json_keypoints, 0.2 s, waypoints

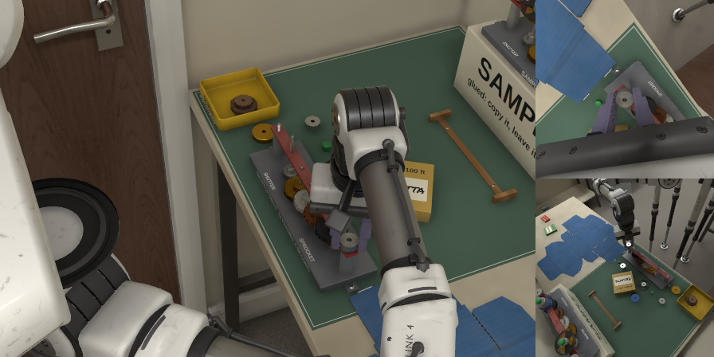R 609 66 83, 0 -1 -100, -87 50 -1, 24. Base. Camera 246 -487 908, 27 62 -74, 92 -39 1
{"arm": {"points": [609.2, 66.9, 202.5, 628.5, 54.7, 82.7, 590.2, 76.7, 82.4]}, "base": [0.0, 0.0, 0.000]}

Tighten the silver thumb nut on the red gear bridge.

{"arm": {"points": [609.8, 66.6, 202.5, 625.3, 56.6, 82.7, 595.1, 74.0, 82.4]}, "base": [0.1, 0.0, 0.000]}
